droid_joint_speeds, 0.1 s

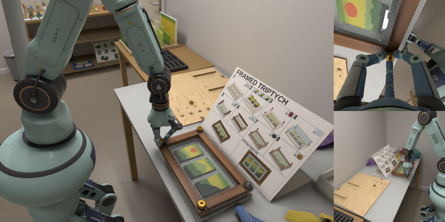R joints 20 19 133 8 20 166, 314 -118 877, 1 0 -100, -97 23 -1, 15, tips 0 -14 146, 15 9 146, -13 8 146. Torso joints 275. Base. Camera 63 -712 1478, 34 73 -59, 91 -42 -1

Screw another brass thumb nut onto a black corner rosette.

[0.00, -0.02, 0.00, 0.00, 0.03, -0.15, 0.91, 0.000, -0.031, 0.010, 0.060, 0.030, 0.020, -0.051, 0.010, 0.010, 0.000, 0.000, 0.000, 0.00]
